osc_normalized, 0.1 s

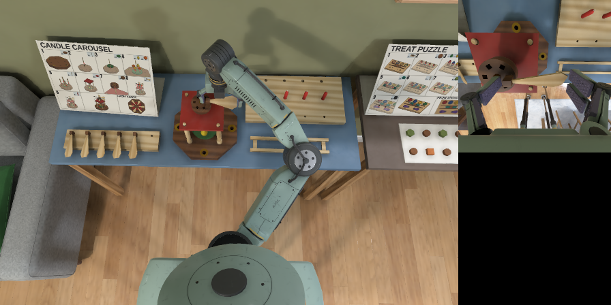R 731 44 262, 0 -1 -100, 0 -100 1, 114. Base. Camera 202 3 1236, 33 1 -94, 2 -100 0

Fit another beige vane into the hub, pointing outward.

[0.000, 0.000, 0.038, 0.000, 0.000, 0.000, -0.90, 0.000, 0.000, 0.000]
